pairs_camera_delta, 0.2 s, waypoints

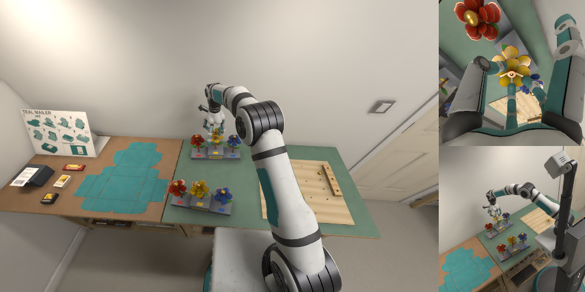R -23 -86 942, 0 65 76, 100 0 -1, 38, tips 0 -26 146, 98 -32 140, 16 22 147, -16 22 146, -97 -32 140. Base. Camera 894, 0 -64 -76

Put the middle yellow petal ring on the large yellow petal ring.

position x=+0 y=+7 z=+9 rotation rx=+0.1 ry=+0.3 rz=+0.4 grip=-15 thumb thumb_x=+0 thumb_y=+4 thumb_z=-2 index index_x=+1 index_y=+0 index_z=+0 middle middle_x=-3 middle_y=-3 middle_z=-2 ring ring_x=+3 ring_y=-3 ring_z=-2 little little_x=+0 little_y=+0 little_z=+0 | base forward=+0 left=+0 turn_left=+0.0
